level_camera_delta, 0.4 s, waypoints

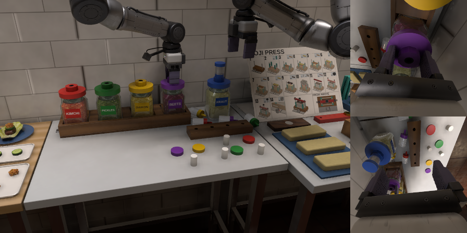R 228 216 965, 0 100 -1, 31 -1 -95, 94. L -10 335 1032, 0 100 0, -23 0 97, 54. Base. Camera 515, 0 44 90, 100 0 0

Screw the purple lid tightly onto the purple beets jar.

L500501500500399500500 B500500500
